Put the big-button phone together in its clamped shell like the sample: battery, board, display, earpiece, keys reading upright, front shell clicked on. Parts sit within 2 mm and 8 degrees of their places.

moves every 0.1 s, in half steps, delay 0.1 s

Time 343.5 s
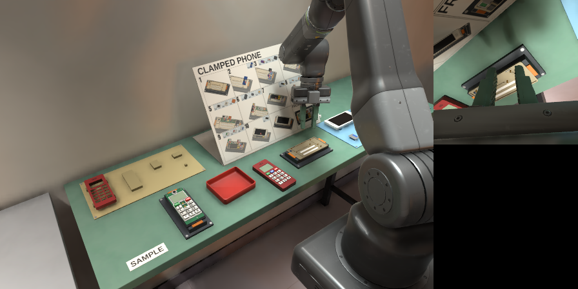C536 R570637457497596471600500492023e564512412

R589498585486568504500
R578498586491554504500
R551498580495538504500
R523498571497526503500
R490504566498516501500
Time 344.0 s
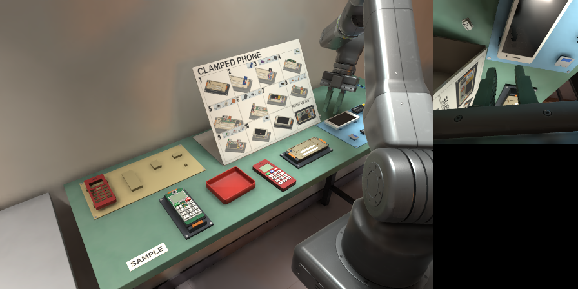C536 R592636480475591468580500440023e584528427

R470512560500512500500
R472526539
R485532516501502502500
R495522502
hold
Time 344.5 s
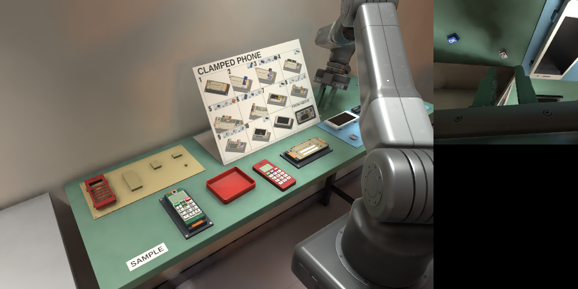C536 R588641493471591469573500432023e583540434

R499498498
hold
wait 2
R498498496
R498498495
hold
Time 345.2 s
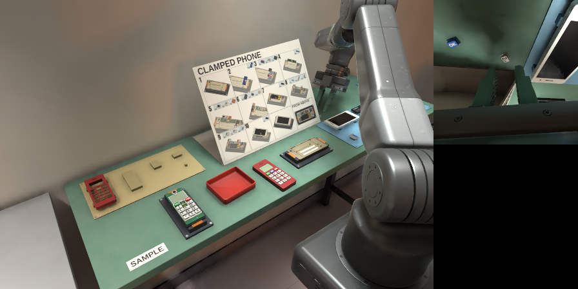C536 R588643493471591469573500432023e583541434

hold
hold
R499506498500502500500
R499514498
R501520497
R501518497
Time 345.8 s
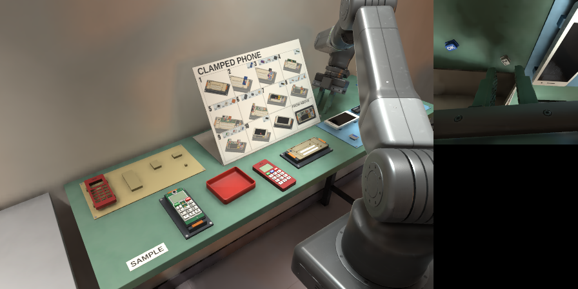C536 R588645493471591469573500432023e583542435

R501514497
R499506498
R499502498
R498498496500500500485
hold
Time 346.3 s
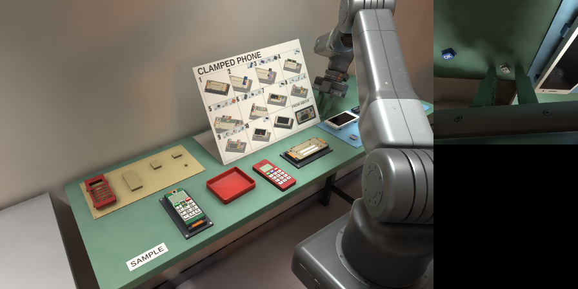C536 R588648493471591469573500432023e583544436

R499498498
hold
hold
hold
R501478497
R502458495
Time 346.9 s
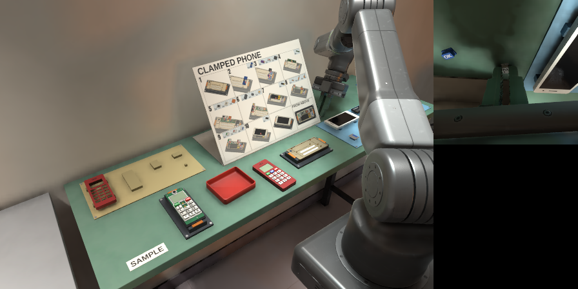C536 R588648493471590469573500432008e583544436

R511444480502496499500
R519448465500492500500
R525464449500488500500
R520486438500486500500
R494496428500478500500
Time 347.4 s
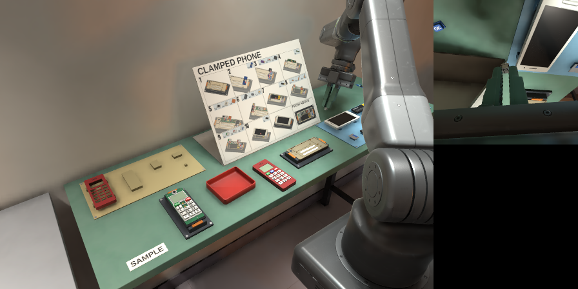C536 R592637487472591468576500435008e584533430

R467498421499468498500
R437498414499452498500
R418496410500438500500
R409496409500428500500
R409498409500424500500
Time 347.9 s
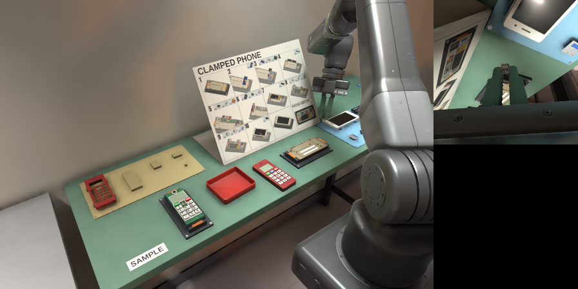C536 R580636466486591460594500467008e574520421

R409500409500422500500
R410498411500422500500
R409498414500422500500
R407498415500422500500
R407498415500422500500
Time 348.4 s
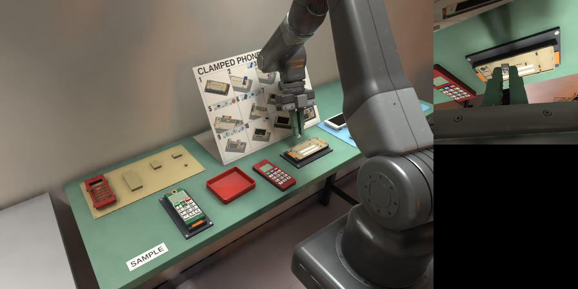C536 R555636443516591461592500538008e550510408

R408498417500422500500
R407498419500422500500
R407500419500422500500
R405500420500422500500
R403498421498422501500
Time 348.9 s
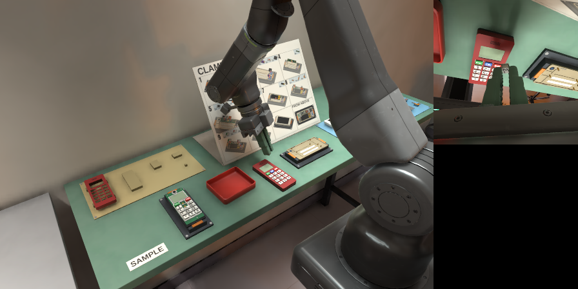C536 R530636422538591483543499590008e528505387

R403498421498422501500
R401500422500424500500
R400500420500430500500
R400500420499438503500
R400498420499450503500
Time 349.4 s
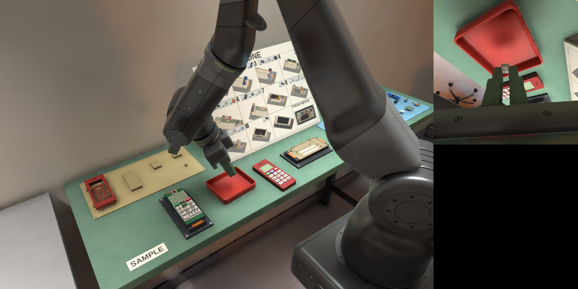C536 R502636401542590512473500596008e513504363

R402500419498462501500
R414502427498478501500
R432506441498490501500
R460512465
R484518485501500502500
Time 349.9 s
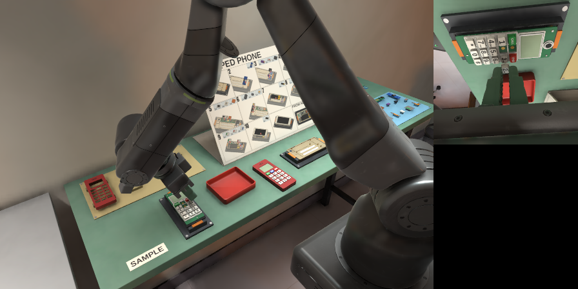C536 R478637381536590523445500583008e504508346

R499512498
hold
R501500502
hold
hold
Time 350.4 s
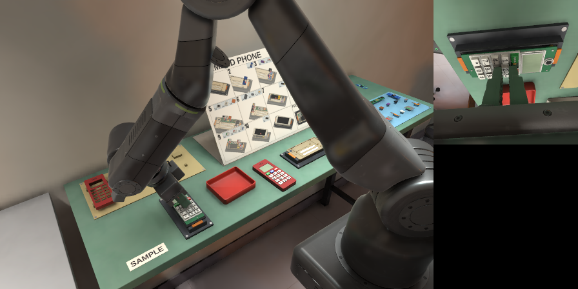C536 R475639380535591524444500583008e502510345

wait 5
R504500500
R505500502
hold
hold
R502498499
R502498499500500500506
hold
hold
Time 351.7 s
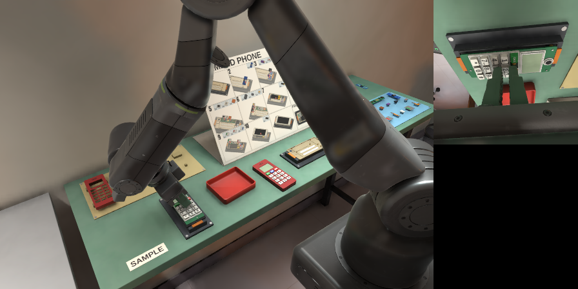C536 R476640380535591524445500583008e502510345

hold
hold
hold
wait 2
R509488505500500500509
R522478514
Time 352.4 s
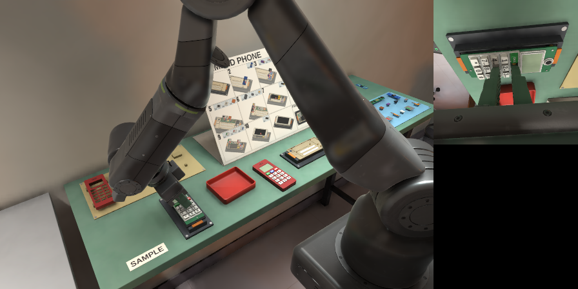C536 R476640380535591524445500583014e502510345

R548480533498500501500
R572490553497502503500
R591496566498504505500
R601498573497508508500
R604500576493510510500
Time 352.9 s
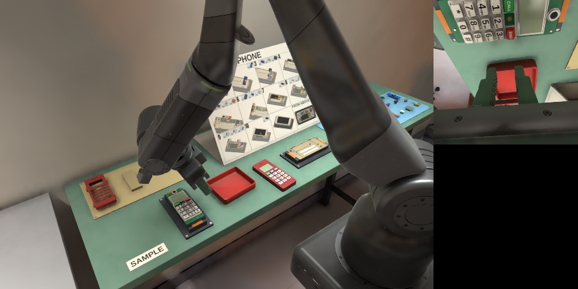C536 R490636390534592522446500584023e510503353

R604500576492510512500
R603500574491512515500
R603500574490516518500
R602500577491516519500
R602500575493516519500
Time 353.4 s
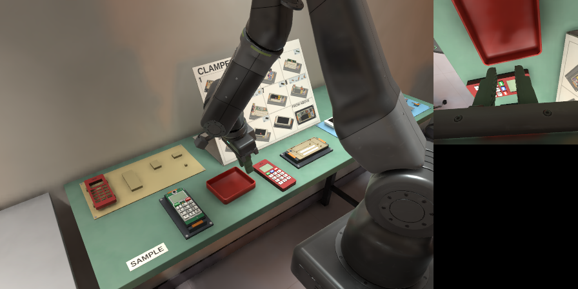C536 R518637410523597511456501590023e527498370

R602500575493516519500
R600498576493516519500
R601498578495516518500
R601498578495516518500
R601500578496514520500
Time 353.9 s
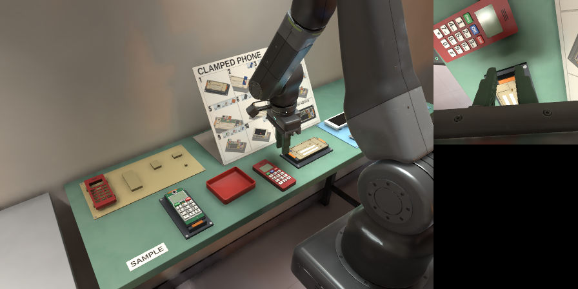C536 R546637429507600502469500595023e547496386

R601500578496514520500
R601498578496516520500
R599498578496516520500
R594498578496516520500
R591498580497516519500
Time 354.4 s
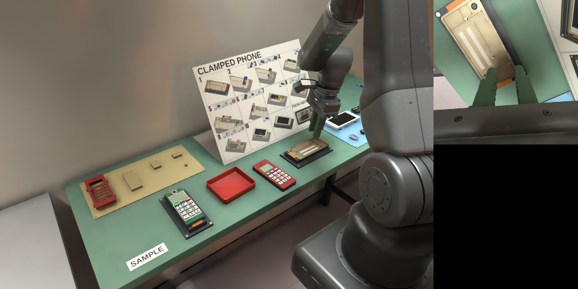C536 R573637450487599498483500599023e569501401

R580498580499514518500
R569498581498512516500
R552496577498512516500
R540496574499510513500
R523498571500510511500
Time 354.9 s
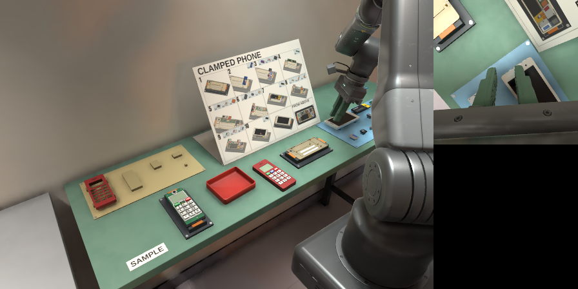C536 R594637472471596498496501600023e586512413

R509498568502508510500
R495498566501506508500
R481496565501506506500
R458498573501506508500
R444498580501506508500
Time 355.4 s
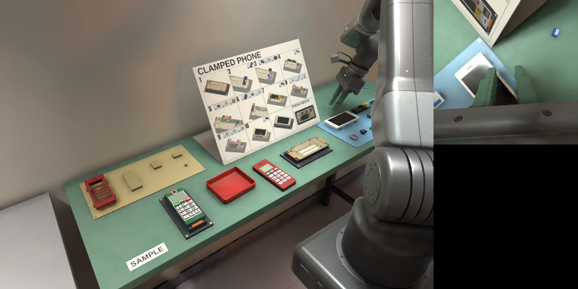C536 R596636491463593501503500600023e590523422

R439506580501506506500
R445512573
R466524546501502502500
R485530520
R496520502
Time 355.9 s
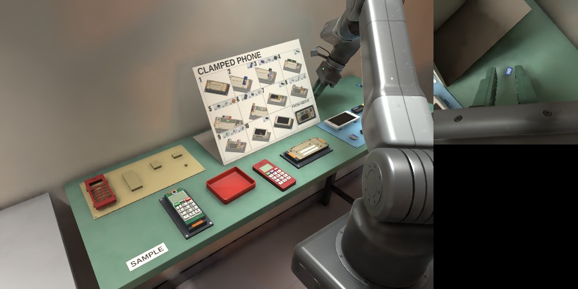C536 R583640510458591502506501600023e585537432

R497506499
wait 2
R501498497
hold
R500496496
hold
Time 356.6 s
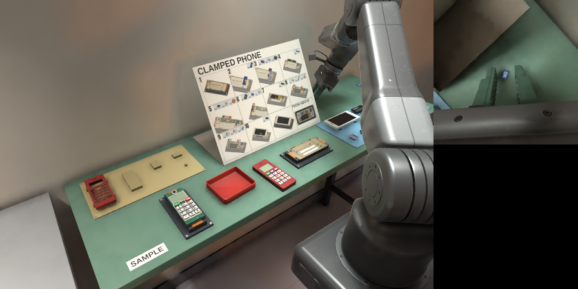C536 R582643511458591503507500600023e584539433

hold
R498498496
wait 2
R499508498
R498516496501498502500
R498520496
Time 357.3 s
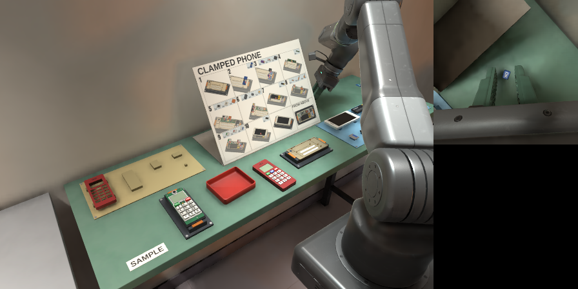C536 R582643511458591503507500600023e584539433

R500518496
R501512497
R499506498
hold
hold
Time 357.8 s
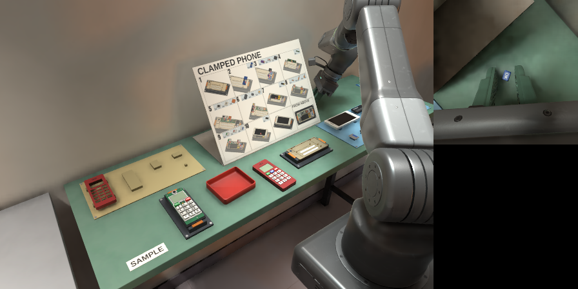C536 R582648510457590503506500600023e585542434

R499498498500500500485
hold
hold
hold
hold
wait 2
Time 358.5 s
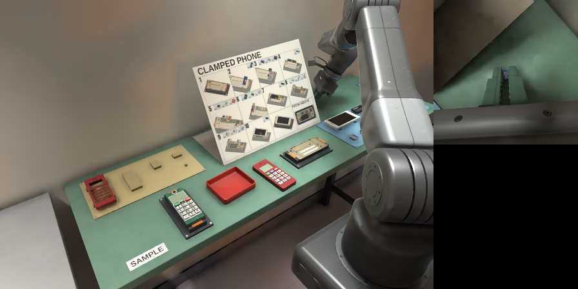C536 R582648510457590502506500600008e585542434

hold
R500480496
R503460492
R512448479
R523450463500498500500
R537464446500496500500
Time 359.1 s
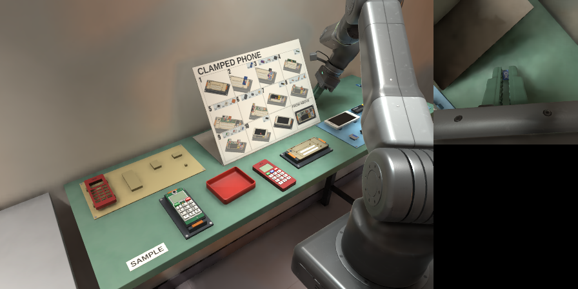C536 R583641509457590502506500600008e585537432

R544480432500496500500
R533492428500496500500
R516496429499494498500
R493498426499492498500
R473498420500492500500
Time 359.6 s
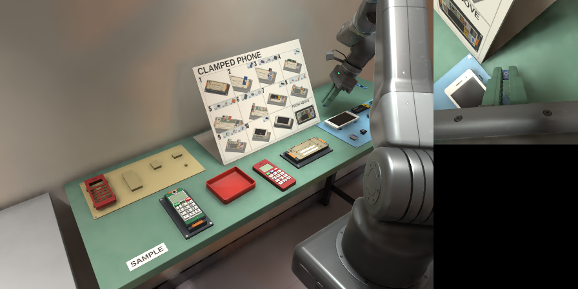C536 R591636492458591501502500600008e589524423

R450498413500490500500
R430498409500486500500
R414498407500484500500
R405498407500484500500
R402496408500484500500
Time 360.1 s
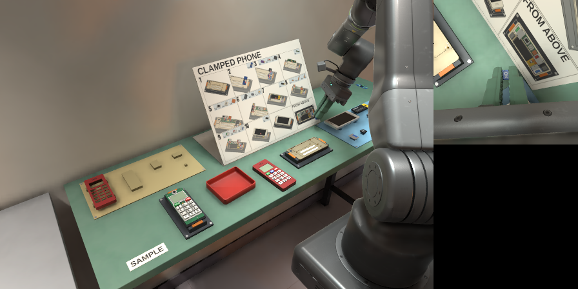C536 R576636470458591497491499600008e581512413

R400496409500482500500
R400498409498482501500
R400500409498482501500
R400498409500484500500
R400496409500484500500
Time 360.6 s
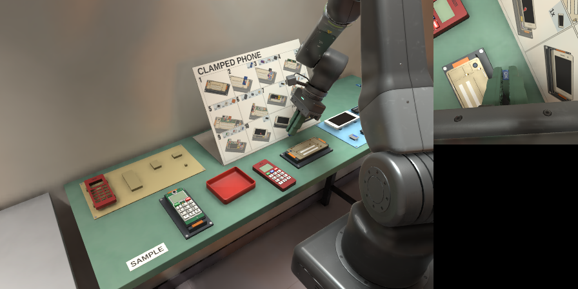C536 R549636446459591490476500597008e566503403

R401498406500482500500
R402500408498482501500
R400498409498484501500
R400498409500484500500
R402498408501482502500
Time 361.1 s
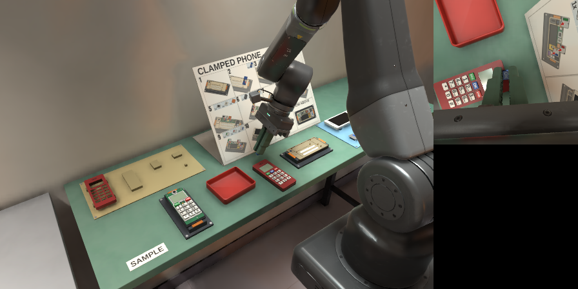C536 R521636423462591483461500592008e549499391

R401498411499484503500
R401498411498486501500
R401498411500486500500
R401498411501488502500
R402498415499492503500
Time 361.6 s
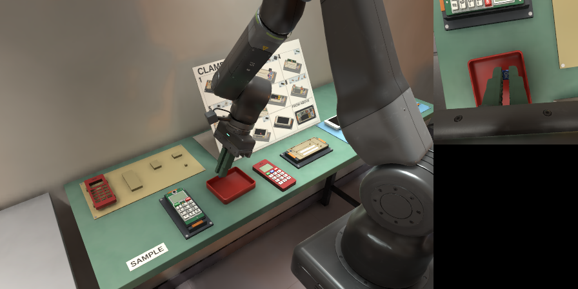C536 R494636399465591478448500585008e533497377

R413502423
R430506437
R457512462
R483516486
R497512499
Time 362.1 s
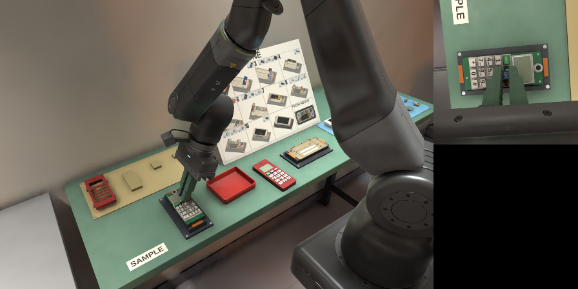C536 R473638381465591477445500583008e521499366

hold
R500498500500500500500
hold
R502498499
hold
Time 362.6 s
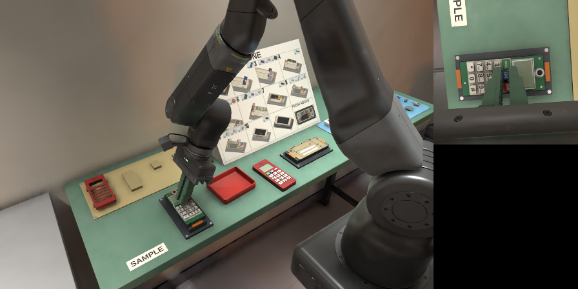C536 R472640381465591477445500583008e520500367

hold
R503498501
R503500503
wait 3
R502498499
hold
hold
R502498499500500500506
hold
hold
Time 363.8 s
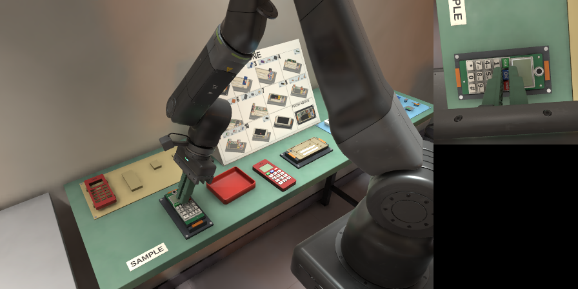C536 R473640381465591477445500583008e520500367

hold
hold
hold
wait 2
R492488501500500500540
R478478505502504499540
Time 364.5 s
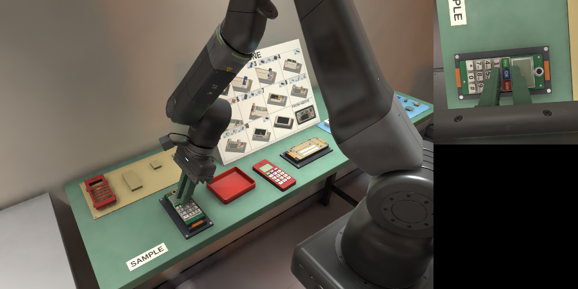C536 R473640381465591477445500583014e520500367

R446480516505522496540
R418492522507544490540
R414500523504558485540
R425500523503564483525
R431498522505566482500
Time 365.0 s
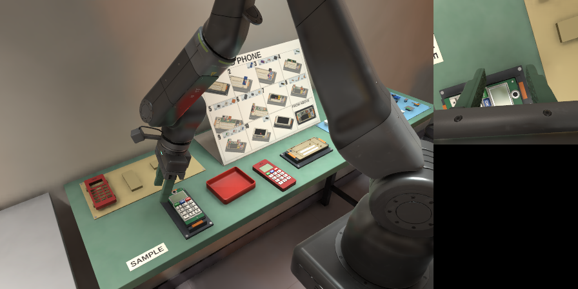C536 R457637386467594489470501595060e515502362

R430500520503570481500
R428500521500574480500
R422500522495582480500
R413500522492590477500
R407500522488590479500
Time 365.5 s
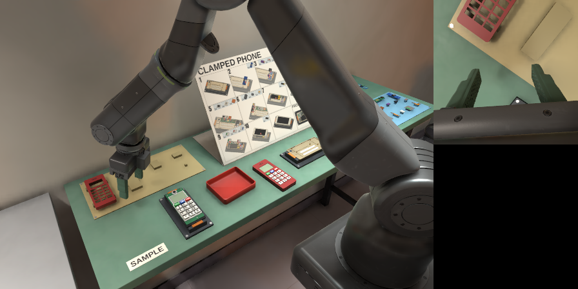C536 R437637392484599505535501594067e502511357

R406500520486580484500
R420504516489558490500
R449514510494530496500
R476518504498512501500
hold
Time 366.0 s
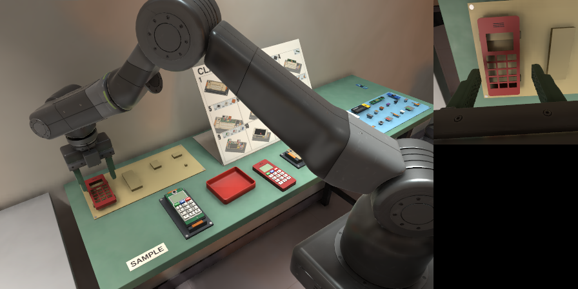C536 R416639398501600500582499557067e486531361

hold
hold
R502508499
R502518499500500500500
R502524499
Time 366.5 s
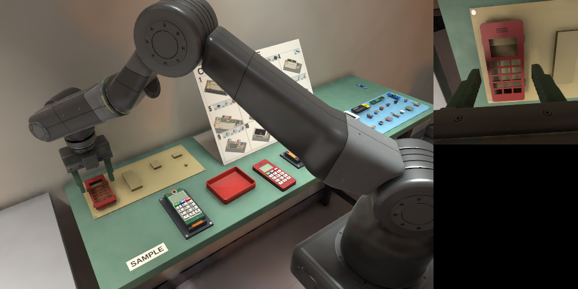C536 R415641398500600500583500556067e485533362

R502520499
R502512499
R502506499
hold
hold
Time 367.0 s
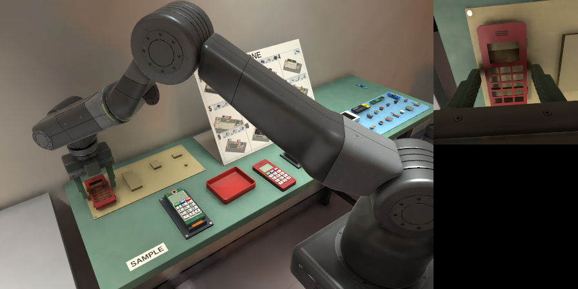C536 R414646398500600500583500556067e484536362

R503498501500500500483
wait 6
R502498499500500500495
hold
hold
R504480498
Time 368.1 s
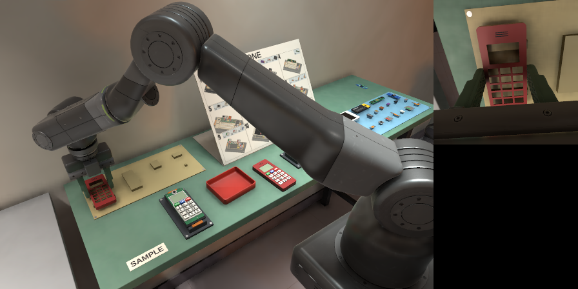C536 R414646398500600500583500556053e483536362

R505462498
R520450495
R537452490
R565462484
R588476476
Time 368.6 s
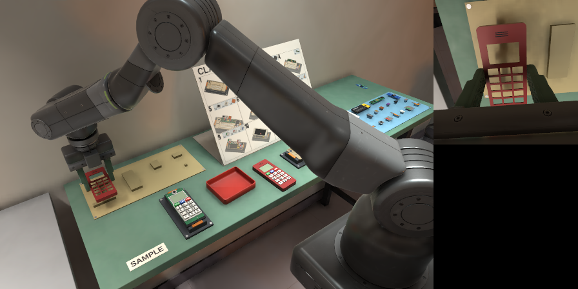C536 R418637397500600500583500556053e488529361

R608488471
R619496468
R626498468
R626498468
R623498467
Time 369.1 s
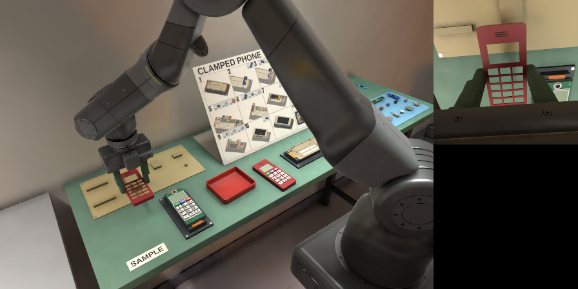C536 R446635389500600500583500556053e503510357

R618502469
R596514474
R569524482
R535528491
R512524497
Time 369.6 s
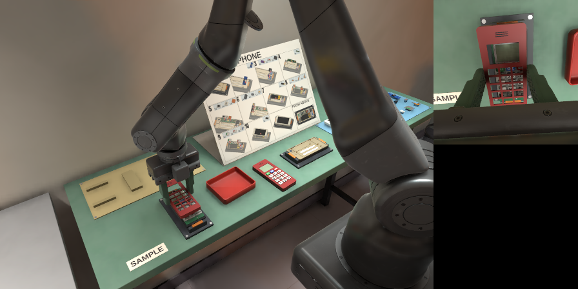C536 R473637381500600500583500556053e514501353

R502514499
hold
hold
R503500501
R503504501
R503508501
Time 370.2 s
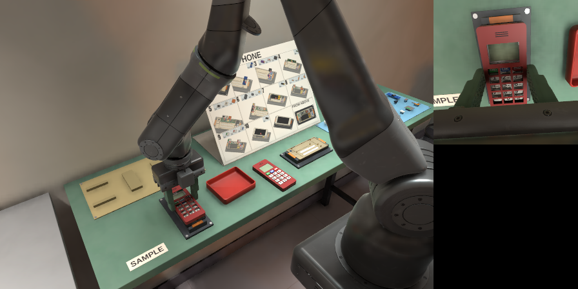C536 R474641381500600500583500556053e512502354

R502508499500500500510
R502504499500500500506
hold
hold
hold
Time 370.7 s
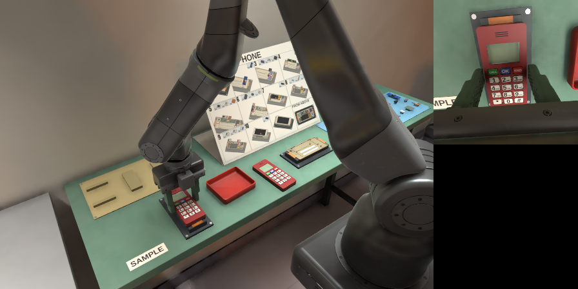C536 R474643381500600500583500556059e511503354

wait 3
R502490499
R504482498501500502486
R504484498
hold
hold
